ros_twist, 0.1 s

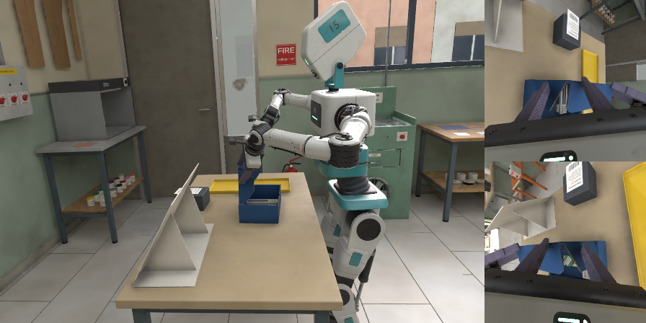R 437 -65 1017, 47 53 -70, -28 -66 -69, 73. L 471 154 1017, 29 -65 -70, 7 -72 69, 73. Base. Camera 448 1474 1427, 1 -96 -27, -100 0 -5

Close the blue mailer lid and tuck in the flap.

right_twist: {linear: {x: -0.009, y: 0.014, z: -0.001}, angular: {x: 0.40, y: 0.04, z: -0.15}}
right_gripper: {position: 0.070}
left_twist: {linear: {x: -0.013, y: -0.014, z: 0.000}, angular: {x: -0.33, y: 0.11, z: 0.15}}
left_gripper: {position: 0.070}
cmd_vel: {linear: {x: 0.000, y: 0.000}, angular: {z: 0.00}}
